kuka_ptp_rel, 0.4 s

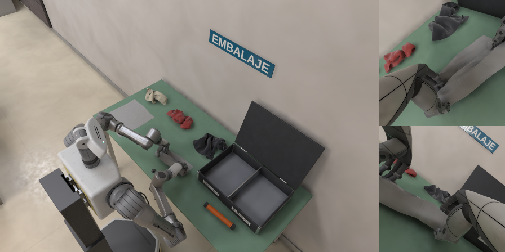R joints 18 25 -66 106 -37 -71 81, 547 -44 35, 45 2 -89, 89 3 45, 36, tips 14 24 134, 25 76 135, 7 76 136, -12 76 132. L joints 41 44 -68 114 34 -82 78, 544 148 27, -30 0 -95, -95 -3 30, 32, tips 14 -23 135, 25 -71 136, 7 -72 136, -11 -63 132. Torso joints 791. Base. Camera -128 -791 1603, 47 47 -75, 73 -69 2

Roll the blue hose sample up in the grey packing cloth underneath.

R: PTP_REL {A1 3.57, A2 -0.60, A3 2.61, A4 3.88, A5 17.94, A6 -7.31, A7 -7.88}
R: GRIP(59.6)
R: SET_thumb({thumb_x -1.5, thumb_y -10.5, thumb_z 0.3})
R: SET_index({index_x 0.2, index_y 7.6, index_z -0.4})
R: SET_middle({middle_x 0.0, middle_y 9.7, middle_z 0.3})
R: SET_ring({ring_x 0.0, ring_y 8.2, ring_z 0.0})
L: PTP_REL {A1 -6.14, A2 0.98, A3 -4.66, A4 4.68, A5 -25.24, A6 1.78, A7 8.08}
L: GRIP(17.3)
